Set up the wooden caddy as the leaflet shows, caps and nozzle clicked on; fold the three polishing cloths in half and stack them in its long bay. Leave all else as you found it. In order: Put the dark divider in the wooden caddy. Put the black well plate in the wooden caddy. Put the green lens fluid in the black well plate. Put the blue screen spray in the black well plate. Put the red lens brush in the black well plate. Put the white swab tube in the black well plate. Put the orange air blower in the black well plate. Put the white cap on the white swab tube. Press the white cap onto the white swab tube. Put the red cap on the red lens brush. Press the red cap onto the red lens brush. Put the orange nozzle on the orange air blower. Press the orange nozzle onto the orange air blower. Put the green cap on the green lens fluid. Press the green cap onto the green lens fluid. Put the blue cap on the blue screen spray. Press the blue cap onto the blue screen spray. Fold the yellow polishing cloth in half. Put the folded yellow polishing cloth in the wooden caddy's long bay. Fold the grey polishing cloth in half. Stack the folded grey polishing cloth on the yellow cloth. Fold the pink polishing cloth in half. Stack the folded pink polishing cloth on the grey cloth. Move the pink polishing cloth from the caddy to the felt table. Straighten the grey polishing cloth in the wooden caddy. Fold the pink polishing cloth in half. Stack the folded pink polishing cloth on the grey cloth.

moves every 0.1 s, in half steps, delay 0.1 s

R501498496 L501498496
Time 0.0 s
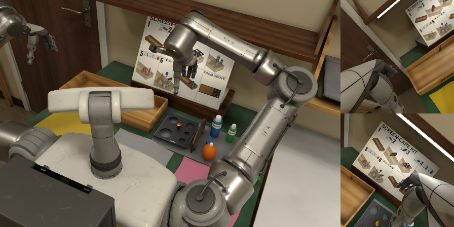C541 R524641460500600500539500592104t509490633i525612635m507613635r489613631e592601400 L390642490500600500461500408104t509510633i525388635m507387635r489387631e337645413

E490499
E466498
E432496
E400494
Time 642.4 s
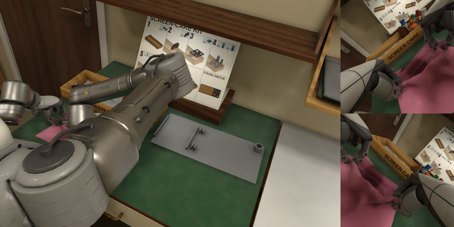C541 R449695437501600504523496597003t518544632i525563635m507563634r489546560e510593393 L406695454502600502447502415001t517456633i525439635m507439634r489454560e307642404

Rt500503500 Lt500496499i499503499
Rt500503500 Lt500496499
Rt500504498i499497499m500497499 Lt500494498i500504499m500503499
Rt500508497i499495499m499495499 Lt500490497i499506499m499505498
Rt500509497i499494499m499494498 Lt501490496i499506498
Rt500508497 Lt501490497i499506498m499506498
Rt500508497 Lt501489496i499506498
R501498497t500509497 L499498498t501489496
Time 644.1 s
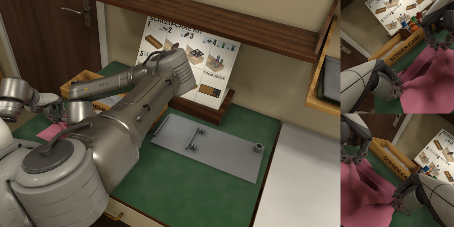C541 R449691436501600504523496597000t518545633i525562635m506560634r489546560e511590393 L406691454502600502447502415000t518456633i526440635m506441635r489454560e306640405

R501480497t500509497 L501480497t501489496
R499480498t500510497i499494498 L499480498t501489496
R499482498t500510497 L501480497t501489496
R501484497t500510497 L501484497t501489496
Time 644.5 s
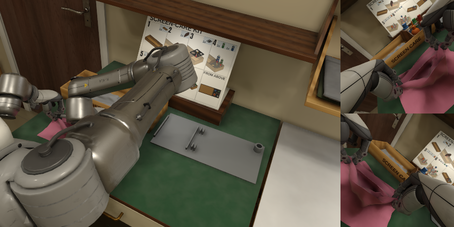C541 R449688437501600504523496597000t518545633i525562635m507560634r489546560e511587393 L406688454501600502447502415000t518456633i526440635m506441635r489454560e306638406

R501490497t501510496i499493498m500494498 L502490499t501489496
Rt501510496 L502494499t501489496
Rt501510496 Lt501489496
Rt501511496i499492497 Lt501489496
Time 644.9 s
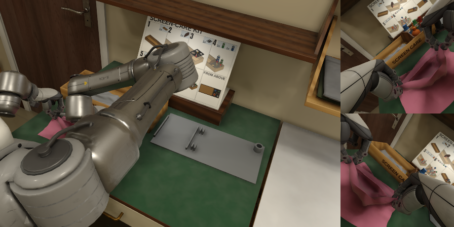C541 R449687437501600504523496597000t518545633i525562635m507560635r489546560e512586393 L406687454501600502447502415000t518456633i526440635m506441635r489454560e306637407

Rt501511496 Lt501489496
Rt501511496 Lt501489496
Rt501511496m499494497 Lt501489496
R501496497t501511496 Lt501489496
R501492497t501511496 L499492498t501489496
R502486499t501511496 L500484500t501489496
R502478499498500501500t501511496 L501478502t501489496
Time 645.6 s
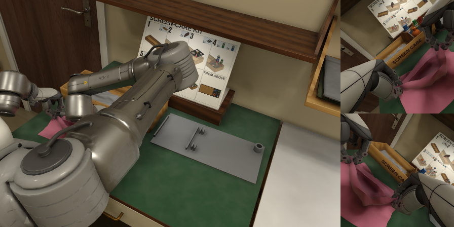C541 R449685437501600504523496597000t518545633i526561635m507560635r489546560e512585393 L406685454501600502447502415000t518456633i526440635m506441635r489454560e306637407

R504472499t501511496 L501474502t501489496
R504470501498500501500t501511496 L501470502498500501500t501489496
R504470501496500501500t501511496 L501468504t501489496
R503470501t501511496 L499468504499500503500t501489496
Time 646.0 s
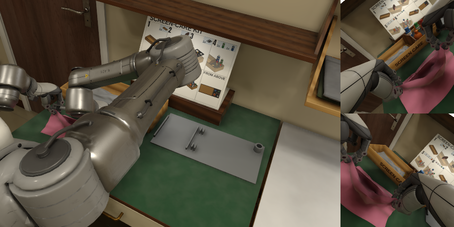C541 R450680437501600502523498597000t518545633i526561635m507560635r489546560e513580392 L406680455501600501447502415000t518456633i526440635m506441635r489454560e306634410

R503468501t501511496 L499468504t501489496
R503468501498500501500t501511496 L502468506t501489496
R503468503t501511496 L502468506498500501500t501489496
R504470505498502501500t501511496 L500468506t501489496
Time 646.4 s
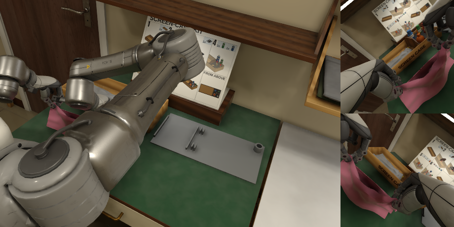C541 R450673438500600500523500597000t518545633i526561635m507560635r489546560e515576392 L406674457500600500447500415000t518456633i526440635m506441635r489454560e306630412

R504470505t501511496 L501468508t501489496e502474516
R503468508t501511496 L501468510t501489496
R503468508t501511496 L501468510t501489496
R503470508t501511496 L501468510t501489496
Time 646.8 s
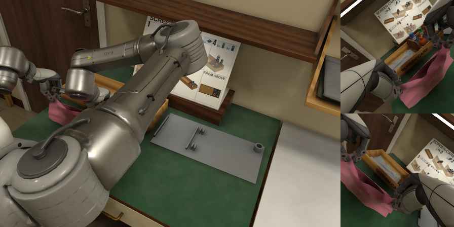C541 R451668440500600500524500597000t518545633i526561635m507560635r489546560e515572391 L406668459500600500447500415000t518456633i526440635m506441635r489454560e306626415

R501470508t501511496 L503468509500502500500t501489496
R501468510500502500500t501511496 L503468509t501489496
R503470509t501511496 L501470510t501489496
R503472508t501511496 L501472510t501489496
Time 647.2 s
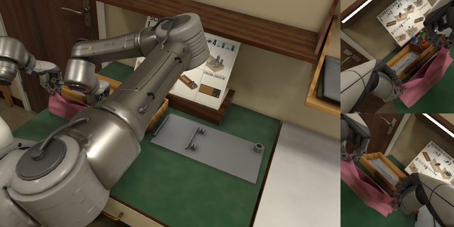C541 R451662442500600500525500597000t518545633i526561635m507560635r489546560e515568390 L406662461500600500446500416000t518456633i526440635m506441635r489454560e306622417

R502476506t501511496 L503474508t501489496
R501482504t501511496 L501482504t501489496
R503488501t501511496 L501486502t501489496
R502492499t501511496 Lt501489496
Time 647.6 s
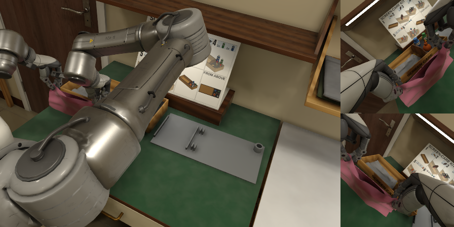C541 R451657444500600500525500597000t518545633i526561635m507560635r489546560e516565389 L406657463500600500446500416000t518456633i526440635m506441635r489454560e307619419

Rt501511496 Lt501489496
Rt501511496 L501498497t501489496
Rt501511496 Lt501489496
Rt501511496 Lt501489496
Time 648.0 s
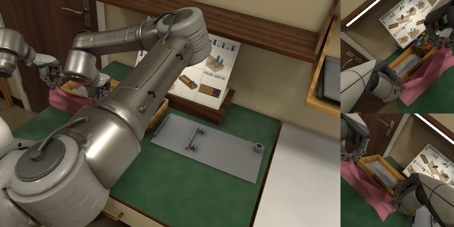C541 R451657444500600500525500597000t518545633i526561635m507560635r489546560e516565389 L406657464500600500446500416000t518456633i526440635m506441635r489454560e307618419

Rt501511496 Lt501489496
Rt501511496 Lt501489496
Rt501511496 Lt501489496
Rt501511496 Lt501489496
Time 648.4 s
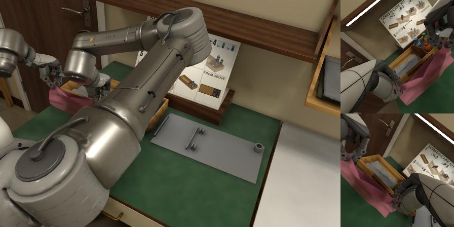C541 R451657444500600500525500597000t518545633i526561635m507560635r489546560e516565389 L406657464500600500446500416000t518456633i526440635m506441635r489454560e307618419

Rt501511496 Lt501489496
Rt501511496 Lt501489496
Rt501511496 Lt501489496
Rt501511496 Lt501489496
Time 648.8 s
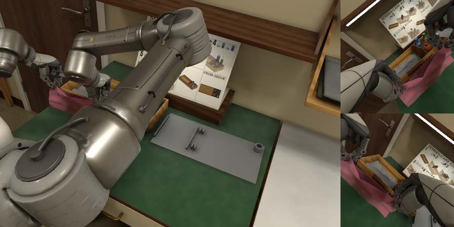C541 R451657444500600500525500597000t518545633i526561635m507560635r489546560e516565389 L406657464500600500446500416000t518456633i526440635m506441635r489454560e307618419

Rt501511496 Lt501489496
Rt501511496 Lt501489496
Rt501511496 Lt501489496
Rt501511496 Lt501489496
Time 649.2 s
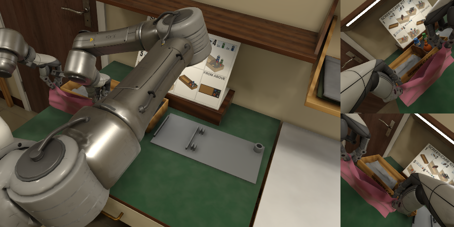C541 R451657444500600500525500597000t518545633i526561635m507560635r489546560e516565389 L406657464500600500446500416000t518456633i526440635m506441635r489454560e307618419

Rt501511496 Lt501489496
Rt501511496 Lt501489496
Rt501511496 Lt501489496
Rt501511496 Lt501489496
Rt501511496 Lt501489496
Rt501511496 Lt501489496
R499492503t501511496 L499492504500502500500t501489496
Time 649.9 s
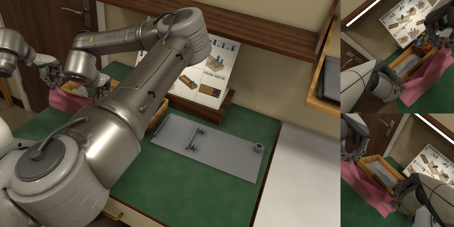C541 R451657444500600500525500597000t518545633i526561635m507560635r489546560e516565389 L406657464500600500446500416000t518456633i526440635m506441635r489454560e307618419

R498488511500502500500t501511496 L496486514t501489496
R494482519t501511496 L495480521t501489496
R493478524t501511496 L492478526t501489496
R493472528t501511496 L492474531t501489496
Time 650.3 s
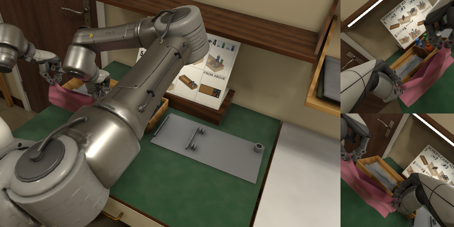C541 R450654448500600499526501597000t518545633i526561635m507560635r489546560e514564390 L405654468500600499445500416000t518456633i526440635m506441635r489454560e306615420

R492470532t501511496 L492470532502502499500t501489496
R492470532503502501500t501511496 L493470534t501489496
R494474532t501511496 L493472534t501489496
R498478530t501511496 L496476536t501489496
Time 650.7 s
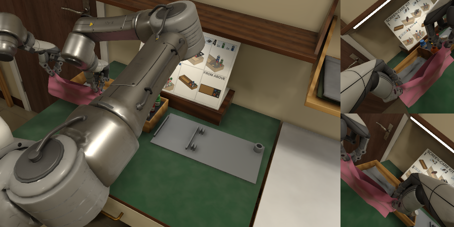C541 R448648455500600500527500596000t518545633i526561635m507560635r489546560e511562391 L403649476501600500445500417000t518456633i526440635m506441635r489454560e306611422

R501480532t501511496 L499480534t501489496
R506484534t501511496 L506484536t501489496
R511490536t501511496 L511488536503500501500t501489496
R516494534502500499500t501511496 L515492535t501489496
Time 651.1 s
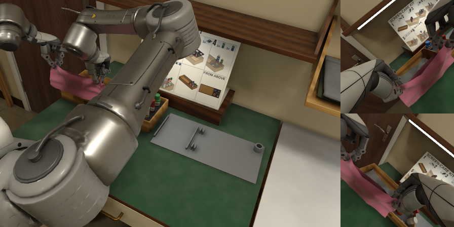C541 R449646463500600500527500596000t518545633i526561635m507560635r489546560e510562392 L404645484501600500444501417000t518456633i526440635m506441635r489454560e310610425

R518498534t501511496 L516496534t501489496
R518498534t501511496 L519498536502500499500t501489496
R518500534t501511496 L518500534t501489496
R516502533504500499500t501511496 L517500530504500499500t501489496
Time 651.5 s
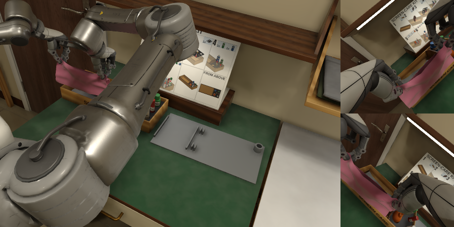C541 R453646471500600500527500596000t518545633i526561635m507560635r489546560e509565393 L408646492500600501444501417000t518456633i526440635m506441635r489454560e316610429

R514506527t501511496 L515504524t501489496
R511510519t501511496 L511510519t501489496
R508514512t501511496 L507516513502500499500t501489496
R506518504502500499500t501511496 L505518507t501489496
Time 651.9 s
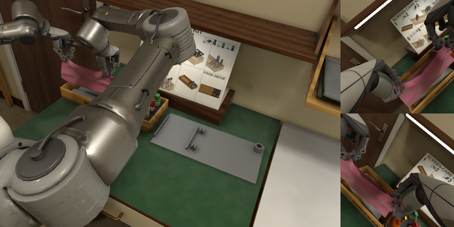C541 R455648476501600501527499596000t518545633i526561635m507560635r489546560e508567393 L410648497501600502444502417000t518456633i526440635m506441635r489454560e319612430

R504520501504500499500t501511496 L503520503504500499500t501489496
R502520499t501511496 L502520499t501489496
R501522497t501511496 L501520497t501489496
R501522497t501511496 L501520497t501489496
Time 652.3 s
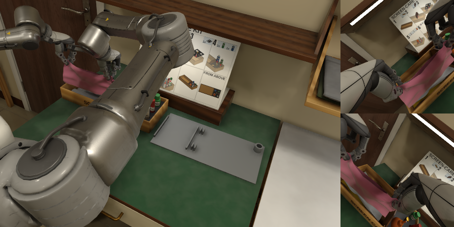C541 R455653477502600503527497596000t518545633i526561635m507560635r489546560e507570394 L410653498502600503444504417000t518456633i526440635m506441635r489454560e320615429

R501520497t501511496 L501520497t501489496e504506501
R501518497t501511496 L501520497t501489496
R501518497t501511496 L501516497t501489496
R501516496t501511496 L501514497t501489496
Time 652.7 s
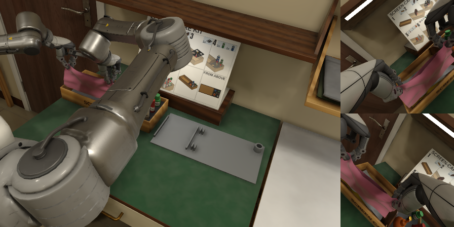C541 R456657477502600503527497596000t518545633i526561635m507560635r489546560e507573395 L411657498502600503444504417000t518456633i526440635m506441635r489454560e320617429

R501512496t501511496 L501512497t501489496
R501510496t501511496 L501510496t501489496
R501506497t501511496 L501506496t501489496
R501502497t501511496 Lt501489496
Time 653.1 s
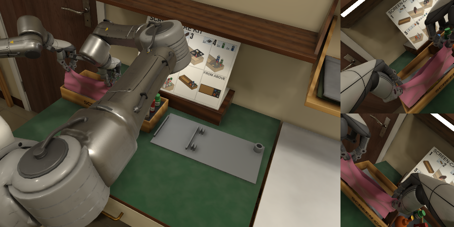C541 R455660477502600503527497596000t518545633i526561635m507560635r489546560e506574395 L410660498502600503444504417000t518456633i526440635m506441635r489454560e320618428

Rt501511496 Lt501489496
Rt501511496 L501498497t501489496
Rt501511496 Lt501489496
Rt501511496 Lt501489496
Rt501511496 Lt501489496
Rt501511496 Lt501489496
Rt501511496 L501496496t501489496
Rt501511496 Lt501489496
Rt501511496 Lt501489496
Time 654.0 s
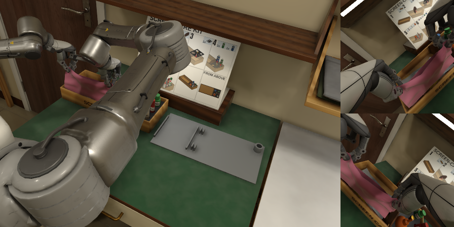C541 R456660477502600503527497596000t518545633i526561635m507560635r489546560e506575395 L410660498502600503444504417000t518456633i526440635m506441635r489454560e320619428

Rt501511496 L501496497t501489496
Rt501511496 Lt501489496
R501500496t501511496 L501498497t501489496
R501502496t501511496 L501502496t501489496
R500504494t501511496 L501504496t501489496
R500506494t501511496 L501506497t501489496
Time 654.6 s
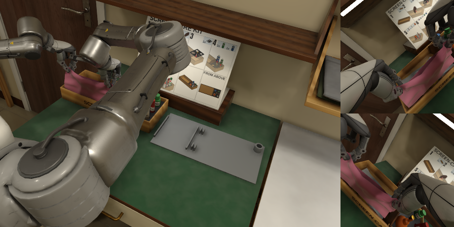C541 R455661477502600503527497596000t518545633i526561635m507560635r489546560e506575395 L410661497502600503444504417000t518456633i526440635m506441635r489454560e320619428

R501508496t501511496 L502508499t501489496
R502510499502500499500t501511496 L503510501502500499500t501489496
R503510503t501511496 L503510503t501489496
R505510502504500499500t501511496 L503510503502500499500t501489496
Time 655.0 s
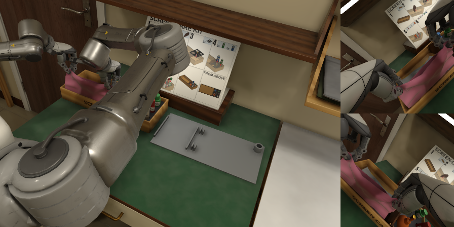C541 R455663477502600503527496596000t518545633i526561635m507560635r489546560e506577395 L411663498502600504444504417000t518456633i526440635m506441635r489454560e320620428

R505510502t501511496 L503508503t501489496
R503510503t501511496 L504508505502500499500t501489496
R505508507502500499500t501511496 L504508505504500499500t501489496
R505508507t501511496 L505510507t501489496
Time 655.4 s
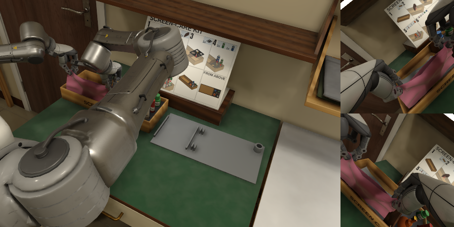C541 R456666479502600505527495596000t518545633i526561635m507560635r489546560e505578396 L411665500503600505444506417000t518456633i526440635m506441635r489454560e321622427

R506508506t501511496 L506508506t501489496
R506506504502500499500t501511496 L506506506502500499500t501489496
R506504504t501511496 L506504504t501489496
R503502503t501511496 L503502501t501489496
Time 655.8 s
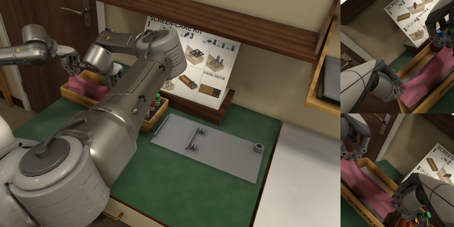C541 R457668481503600506527494596000t518545633i526561635m507560635r489546560e504580396 L413667502503600506444507417000t518456633i526440635m506441635r489454560e323623428

Rt501511496 L502500499t501489496
Rt501511496 Lt501489496
Rt501511496 Lt501489496
Rt501511496 Lt501489496
Rt501511496 Lt501489496
Rt501511496 Lt501489496
R501500497t501511496 Lt501489496
R501502497502500499500t501511496 L501500497t501489496
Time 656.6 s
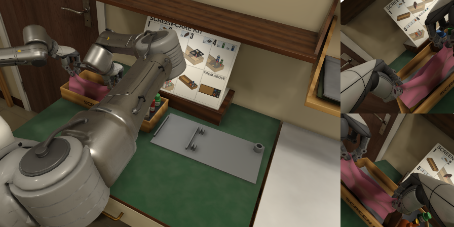C541 R457668481503600506527494596000t518545633i526561635m507560635r489546560e504581396 L413668502503600506444507417000t518456633i526440635m506441635r489454560e323624428

R501506497t501511496 L501504497t501489496
R501506497t501511496 L502508499502500499500t501489496
R502508499502500499500t501511496 L503508501t501489496
R503508501t501511496 L503508503504500499500t501489496
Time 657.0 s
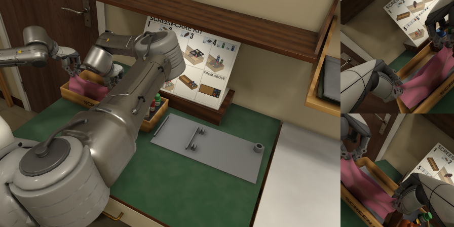C541 R458669481503600506527493596000t518545633i526561635m507560635r489546560e504582396 L413669502503600507444508417000t518456633i526440635m506441635r489454560e324625427

R504508505504500499500t501511496 L504506505t501489496
R506506506t501511496 L505506507504500499500t501489496
R506506506504502499500t501511496 L506504506t501489496
R507506508t501511496 L506504506504500499500t501489496
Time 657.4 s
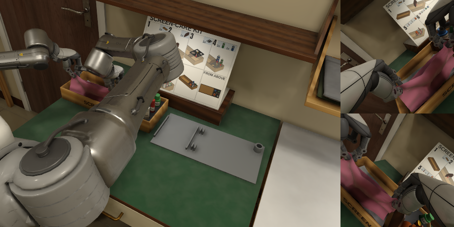C541 R458671483504600508527491596000t518545633i526561635m507560635r489546560e503583397 L413671504504600509445510417000t518456633i526440635m506441635r489454560e325627427

R505506509504500499500t501511496 L505504509t501489496
R507506508t501511496 L505506509504500499500t501489496
R507506508504500499500t501511496 L507506508t501489496
R505506509504500499500t501511496 L506508506504500499500t501489496
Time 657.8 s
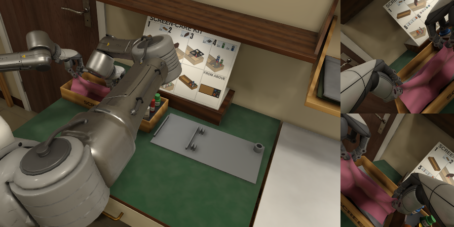C541 R460673485505599510527489596000t518545633i526561635m507560635r489546560e502585397 L415673507505599511445512418000t518456633i526440635m506441635r489454560e326628427

R505506507504500499500t501511496 L505506507t501489496
R505508507504500499500t501511496 L505506507504500499500t501489496
R506508506t501511496 L505506507t501489496
R506508506504500499500t501511496 L506508506504500499500t501489496
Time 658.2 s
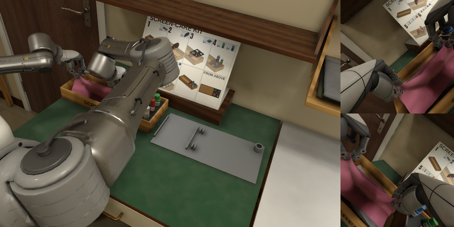C541 R460675488506599512527486595000t518545633i526561635m507560635r489546560e500587397 L416675509506599513445514418000t518456633i526440635m506441635r489454560e328630427

R506506506t501511496 L506506506t501489496
R505508507504500499500t501511496 L505508507504500499500t501489496
R505506507t501511496 L505506507t501489496
R504506505t501511496 L504506505t501489496
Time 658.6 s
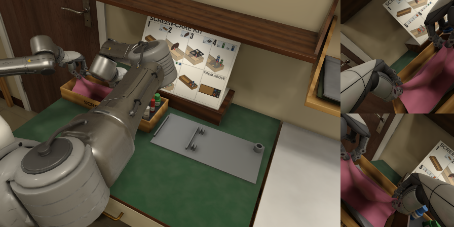C541 R462677490507599514527484595000t518545633i526561635m507560635r489546560e499589398 L417677511507599515445516418000t518456633i526440635m506441635r489454560e330631427

R503504503502500499500t501511496 L503504503502500499500t501489496
R504504501t501511496 L503504501t501489496
Rt501511496 L502500499502500499500t501489496
R501498497502500499500t501511496 Lt501489496
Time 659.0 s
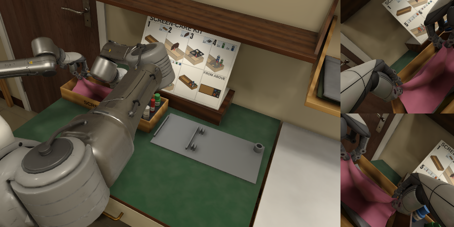C541 R462679491507599515527484595000t518545633i526561635m507560635r489546560e498590398 L417678512507599516445517418000t518456633i526440635m506441635r489454560e331632427

Rt501511496 L501498497t501489496
Rt501511496 Lt501489496
Rt501511496 Lt501489496
Rt501511496 Lt501489496
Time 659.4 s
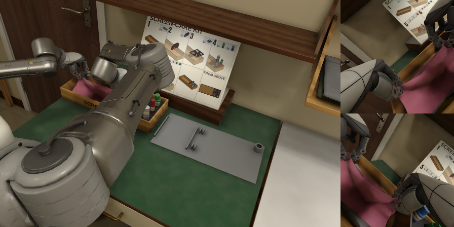C541 R462679491508598516527483595000t518545633i526561635m507560635r489546560e498590398 L417679512507598516445517418000t518456633i526440635m506441635r489454560e331632427

R501500497t501511496 L501498497t501489496
R502502499t501511496 L503500501502500499500t501489496
R505504502502500499500t501511496 L504502505t501489496
R506506504504500499500t501511496 L505506507502500499500t501489496
R505508507504500499500t501511496 L505508507504500499500t501489496
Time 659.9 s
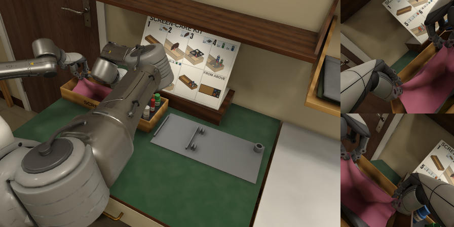C541 R463680493508598517526482595000t518545633i526561635m507560635r489546560e497591398 L418680514508598517445518419000t518456633i526440635m506441635r489454560e332633427

R505508507504500499500t501511496 L507508508506500498500t501489496
R507508508506500498500t501511496 L507508508t501489496
R507510508506500498500t501511496 L507508508504500499500t501489496
R507510508504500499500t501511496 L505510509506500498500t501489496
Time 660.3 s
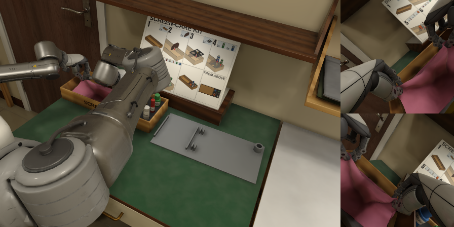C541 R464682495509598519526479594000t518545633i526561635m507560635r489546560e496593398 L419682516509598519445521419000t518455633i526440635m506441635r489454560e334635427

R505510507504500499500t501511496 L505510509506500498500t501489496
R505510507504500499500t501511496 L505510509t501489496
R505512507504500499500t501511496 L508512510504500499500t501489496
R506512506506500498500t501511496 L507512508504500499500t501489496
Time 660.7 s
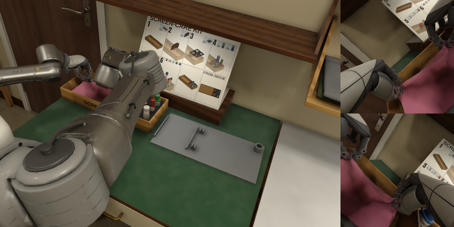C541 R465685498510597522526476594000t518545633i526561635m507560635r489546560e493597398 L420685519510597522445524420000t518455633i526440635m506441635r489454560e337637426

R506512504t501511496 L506512506504500499500t501489496
R503510503504500499500t501511496 L504512505504500499500t501489496
R503510501t501511496 L503510503504500499500t501489496
R504508499504500499500t501511496 L501508502t501489496
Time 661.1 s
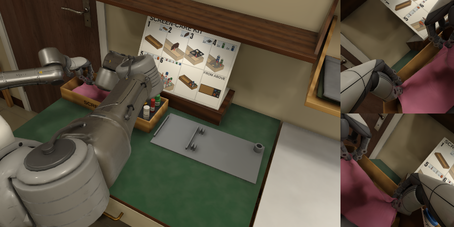C541 R466688499511596524526474593000t518545633i526561635m507560635r489546560e492599398 L421687520511596524445526420000t518455633i526440635m506441635r489454560e339639426

R501506497t501511496 L502506499502500499500t501489496
R501504497t501511496 Lt501489496
Rt501511496 L501500497t501489496
Rt501511496 Lt501489496
